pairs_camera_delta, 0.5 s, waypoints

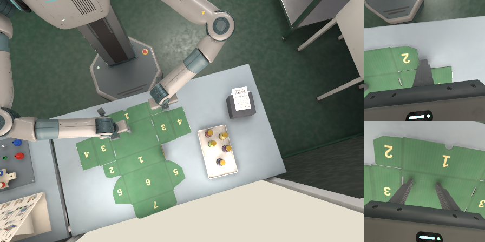R -311 61 1121, 0 15 99, 94 -33 5, 73. L -86 -73 1144, 1 15 99, 94 -33 4, 0. Base. Camera 1132, 0 -15 -99

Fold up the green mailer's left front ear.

R: position x=+0 y=+2 z=+13 rotation rx=+0.1 ry=+0.0 rz=+0.0 grip=+1 | L: position x=-10 y=+4 z=-6 rotation rx=+0.1 ry=-0.2 rz=+0.0 | base forward=+0 left=+0 turn_left=+0.0
